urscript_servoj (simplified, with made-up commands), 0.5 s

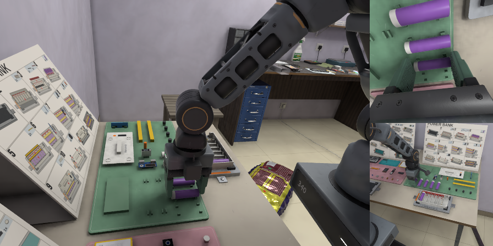R joints 2 32 110 0 39 79, 492 -16 832, 0 0 -100, -99 -16 0, 64. Torso joints 450. Base. Camera 555 385 1192, -10 -89 -44, -99 7 9
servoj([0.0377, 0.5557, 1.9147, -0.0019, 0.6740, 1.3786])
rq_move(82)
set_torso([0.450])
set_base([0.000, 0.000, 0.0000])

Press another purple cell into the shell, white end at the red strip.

servoj([0.1015, 0.4331, 1.9711, -0.0018, 0.7400, 1.3146])
rq_move(109)
set_base([0.000, 0.000, 0.0001])
